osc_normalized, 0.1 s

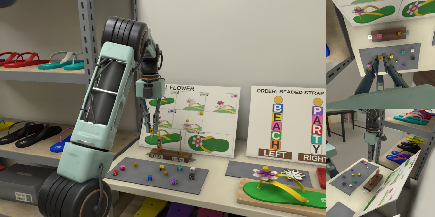R 548 135 146, 0 0 -100, 29 -96 0, 15. Base. Camera -305 -390 502, 84 47 -27, 48 -88 -3

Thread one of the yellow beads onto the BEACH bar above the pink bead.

[0.108, 0.014, 0.012, 0.001, -0.002, -0.065, 0.88, 0.000, 0.000, 0.000]
